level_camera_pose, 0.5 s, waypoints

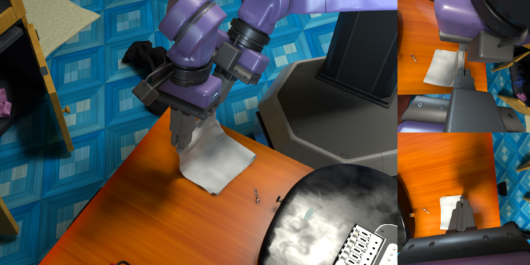R -17 675 489, -8 97 -23, -86 6 51, 2. L 25 673 551, -47 73 -50, -77 -7 63, 2. Camera 1480, 1 80 59, 100 -2 0
R496669372492597477414506551002 L506668388453573450423493563002

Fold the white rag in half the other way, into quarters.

R507676366488594470424511564000 L520675379438572470430465562000
